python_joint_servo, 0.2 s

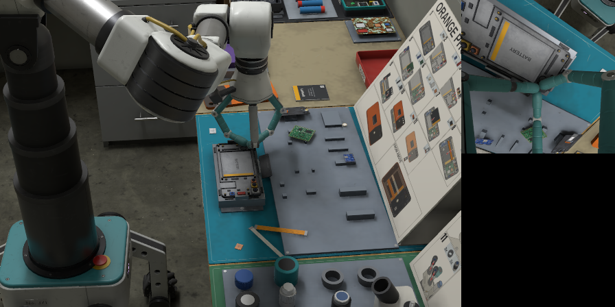R joints 71 45 -104 123 62 -76 -8, 434 -127 5, 0 -1 -100, -4 100 -1, 4, tips 0 -5 166, 9 3 168, -9 3 168. Torso joints 389. Base. Camera 343 -1325 958, 3 78 -62, 100 -5 0
arm.servo_j([1.242, 0.779, -1.817, 2.147, 1.077, -1.322, -0.146])
arm.gripper.move(0.004)
arm.move_thumb(0.000, -0.005, 0.166)
arm.move_index(0.009, 0.003, 0.168)
arm.move_middle(-0.009, 0.003, 0.168)
torso.move(0.389)
base.move(0.000, 0.000, 0.000)

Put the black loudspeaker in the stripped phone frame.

arm.servo_j([1.237, 0.777, -1.819, 2.141, 1.072, -1.318, -0.148])
arm.gripper.move(0.000)
arm.move_thumb(0.000, -0.004, 0.166)
arm.move_index(0.003, 0.002, 0.165)
arm.move_middle(-0.002, 0.001, 0.164)
